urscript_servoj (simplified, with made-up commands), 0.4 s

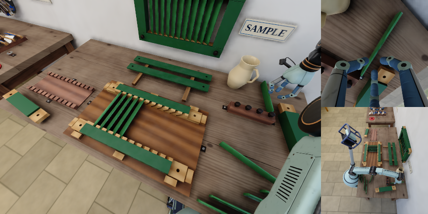R joints 13 46 37 2 86 71, 627 -146 66, 0 0 -100, 11 -99 0, 31, tips 0 -24 146, 21 12 147, -20 12 147. Torso joints 194. Base. Head 23 56. Camera 42 238 518, 51 22 -83, 39 -92 0
servoj([0.2311, 0.8059, 0.6475, 0.0414, 1.5065, 1.2308])
rq_move(199)
set_thumb([0.000, -0.024, 0.146])
set_index([0.021, 0.012, 0.147])
set_middle([-0.020, 0.012, 0.147])
set_torso([0.194])
set_base([0.000, 0.000, 0.0000])
set_head([0.3990, 0.9807])

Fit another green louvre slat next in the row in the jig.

servoj([0.2307, 0.8114, 0.7318, 0.0488, 1.4218, 1.2263])
